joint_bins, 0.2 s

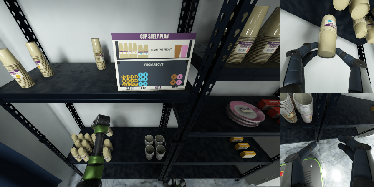R joints -5 -46 127 25 -48 70, 309 -217 756, 60 -32 -73, -11 -94 32, 55, tips 0 -37 146, 12 35 146, -12 36 146. L joints 2 14 95 -36 -89 -68, 649 302 840, 55 -2 -84, -26 94 -19, 41, tips 0 28 145, 12 -30 146, -12 -29 147. Torso joints 579. Base. Head 0 38. Camera 118 0 1597, 79 0 -62, 0 -100 0

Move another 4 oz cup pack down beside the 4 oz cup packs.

128 128 128 128 128 128 113 128 128 128 128 128 128 128 128 128 113 140 85 109 124 166 52 128 128 128 128 128 128 128 128 128 128 128 128 128 128 128
